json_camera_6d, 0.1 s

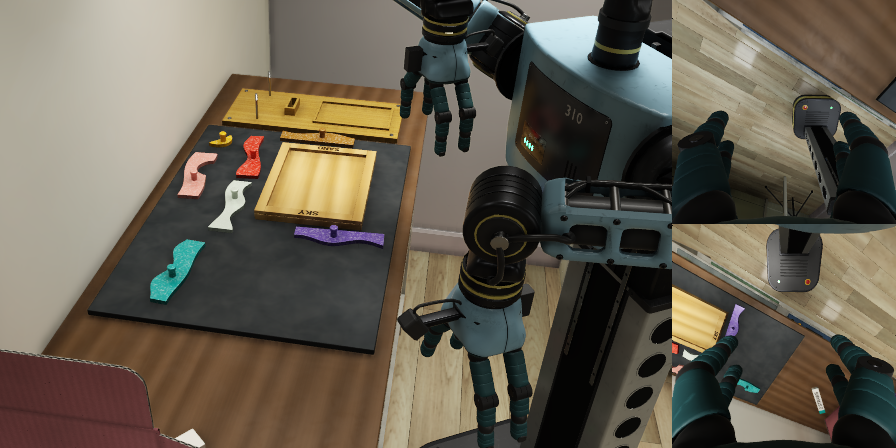R 141 -143 1077, -2 81 59, 36 55 -75, 97, tips 19 -56 131, 19 57 132, -19 57 132, -19 -57 132. L 142 170 787, -2 81 59, -34 -56 76, 112, tips 19 66 131, 19 -66 131, -19 -66 131, -19 66 131. Base. Camera 858, 2 -81 -58
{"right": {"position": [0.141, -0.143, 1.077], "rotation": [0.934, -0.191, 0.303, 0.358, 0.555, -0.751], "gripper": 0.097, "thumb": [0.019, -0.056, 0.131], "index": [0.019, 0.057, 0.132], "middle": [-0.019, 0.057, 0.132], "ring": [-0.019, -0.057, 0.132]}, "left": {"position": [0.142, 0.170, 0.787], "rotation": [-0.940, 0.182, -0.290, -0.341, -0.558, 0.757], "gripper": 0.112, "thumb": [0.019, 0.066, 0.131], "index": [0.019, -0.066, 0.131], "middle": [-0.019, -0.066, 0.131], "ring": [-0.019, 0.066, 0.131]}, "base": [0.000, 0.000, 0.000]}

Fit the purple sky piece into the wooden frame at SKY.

{"right": {"position": [0.125, -0.130, 1.105], "rotation": [0.887, -0.244, 0.392, 0.461, 0.527, -0.714], "gripper": 0.080, "thumb": [0.019, -0.045, 0.130], "index": [0.019, 0.047, 0.131], "middle": [-0.019, 0.047, 0.131], "ring": [-0.019, -0.047, 0.131]}, "left": {"position": [0.142, 0.170, 0.787], "rotation": [-0.940, 0.182, -0.289, -0.341, -0.557, 0.757], "gripper": 0.112, "thumb": [0.019, 0.066, 0.131], "index": [0.019, -0.066, 0.131], "middle": [-0.019, -0.066, 0.131], "ring": [-0.019, 0.066, 0.131]}, "base": [0.000, 0.000, 0.000]}
